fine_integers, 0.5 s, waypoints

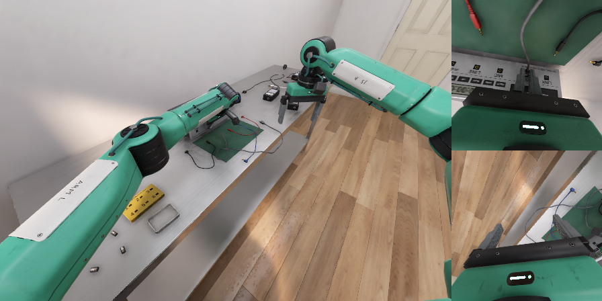R 653 -311 177, 0 0 -100, 0 100 0, 110. L 839 11 49, 37 38 -85, -71 70 1, 9. Camera 141 -10 495, 75 -7 -65, -9 -100 0
65305,-31081,17741,-7,-31393,-14,11000,83875,1087,4920,-10036,24152,2939,876

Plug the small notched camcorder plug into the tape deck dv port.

65206,-31077,17716,0,-31406,1,11000,83774,1104,4867,-10032,24157,2960,2776
